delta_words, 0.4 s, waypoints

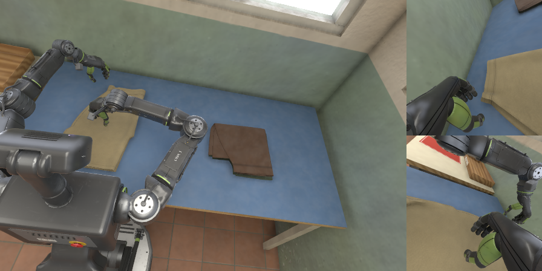R -283 879 648, -3 100 -2, -80 -2 61, 43, tips 15 18 124, 21 75 125, 4 76 126, -12 76 122, -28 78 109. L -349 893 910, 3 100 2, -82 4 -57, 41, tips 15 -19 124, 21 -75 125, 4 -75 125, -12 -76 122, -27 -78 109. Base. Camera 983, 15 81 57, 98 -18 0

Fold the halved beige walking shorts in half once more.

R right 93 down 11 away 121 tipnear 2 cw 24 tipleft 5 close 1t500500500i500500499m501500499r500500500l500500500 L right 23 down 10 near 4 tipnear 4 ccw 14 tipright 3 open 1t500500500i500500500m500500500r500500500l500500500 B500500500
